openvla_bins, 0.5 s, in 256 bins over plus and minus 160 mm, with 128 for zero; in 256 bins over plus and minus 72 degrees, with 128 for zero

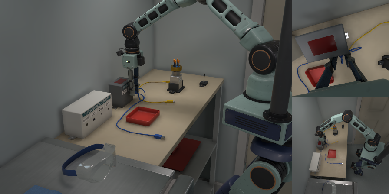R -54 -33 1564, 3 92 40, 42 -37 83, 26. Base. Camera 652, -2 -92 -40

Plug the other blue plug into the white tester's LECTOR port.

142 112 108 129 121 128 61 128 128 128
